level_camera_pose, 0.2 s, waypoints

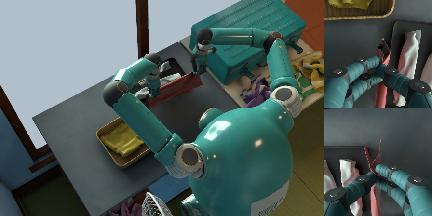R 195 1514 1136, -5 100 -2, 52 1 -86, 0, tips 0 -8 146, 12 5 146, -12 4 147. L -13 1514 1009, -1 100 1, -52 -2 85, 0, tips 0 5 145, 12 -6 147, -12 1 144. Base. Camera 2466, 2 85 52, 100 -2 0
R549879534495600498552501414000t500500500i500500500m500500500 L497879502499600501448498585000t500500500i500500500m500500500 B500500500

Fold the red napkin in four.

R549879534495600498551501414000t500522488i500484492m500482491 L497880502t500481489i500518491m500509495
